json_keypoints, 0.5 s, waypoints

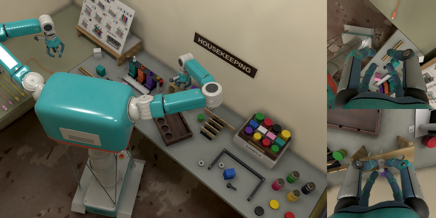R 384 -417 163, 0 0 -100, 100 0 0, 25, tips 0 -19 123, 19 0 123, 0 19 123, -19 0 123. L 369 321 271, -1 -1 -100, 60 80 -1, 35, tips 0 24 123, 24 0 123, 0 -24 123, -24 0 123. Base. Camera -728 -468 1545, 55 8 -83, 19 -98 4
{"right": {"points": [384.5, -417.3, 283.1, 361.9, -416.9, 163.1, 407.0, -417.0, 163.1], "thumb": [0.0, -19.2, 123.0], "index": [19.1, 0.0, 122.8], "middle": [0.0, 19.4, 123.1], "ring": [-19.0, 0.0, 122.7]}, "left": {"points": [370.1, 322.2, 390.5, 385.8, 342.9, 270.2, 352.6, 298.8, 270.9], "thumb": [0.0, 24.3, 123.2], "index": [24.1, 0.0, 123.2], "middle": [0.0, -24.3, 123.3], "ring": [-23.9, 0.0, 122.8]}, "base": [0.0, 0.0, 0.000]}

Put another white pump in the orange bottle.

{"right": {"points": [384.8, -416.6, 276.7, 366.9, -416.2, 156.7, 403.1, -416.3, 156.7], "thumb": [0.0, -14.2, 123.0], "index": [15.1, 0.0, 122.8], "middle": [0.0, 14.4, 123.1], "ring": [-15.0, 0.0, 122.7]}, "left": {"points": [369.9, 322.4, 390.5, 385.5, 342.9, 270.1, 352.5, 299.1, 270.9], "thumb": [0.0, 24.4, 123.2], "index": [24.2, 0.0, 123.2], "middle": [0.0, -24.4, 123.2], "ring": [-24.0, 0.0, 122.8]}, "base": [-0.2, 0.0, 0.000]}
